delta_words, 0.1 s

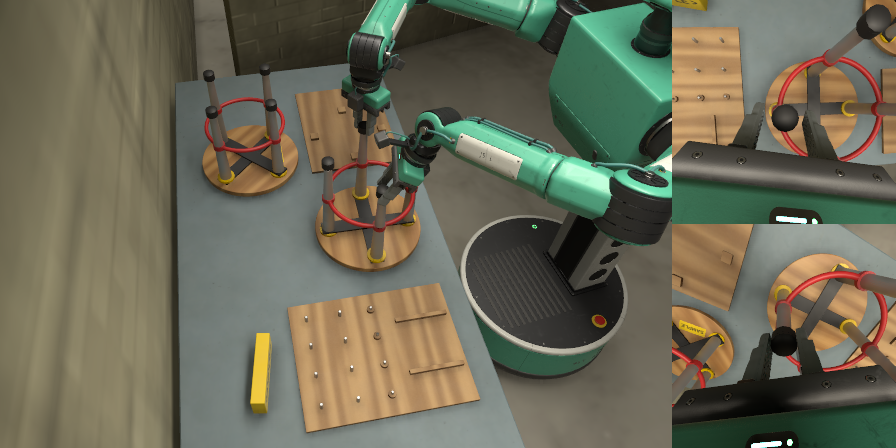R 70 906 1013, 1 100 -1, 72 -1 -70, 28. L 106 907 805, -44 90 1, 3 0 100, 45. Base. Camera 1172, 0 79 62, 100 0 0

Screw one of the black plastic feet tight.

R down 2 away 1 tipaway 0 close 28 L left 1 away 1 ccw 3 tipright 9 B500500500
